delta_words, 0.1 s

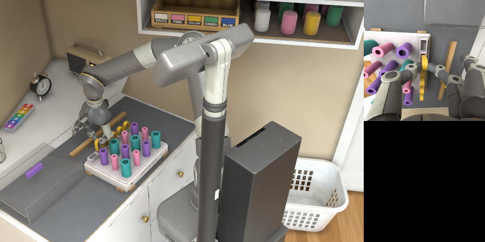R -312 1052 1207, -5 100 3, -84 -6 54, 9, tips 0 -16 175, 30 95 176, 0 16 177, -30 95 176. Base. Camera 1986, 1 62 78, 100 -1 0

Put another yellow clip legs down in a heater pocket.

R right 3 down 2 near 1 tipleft 1 close 9t500507498i500500500m500490496r500500500 B500500500
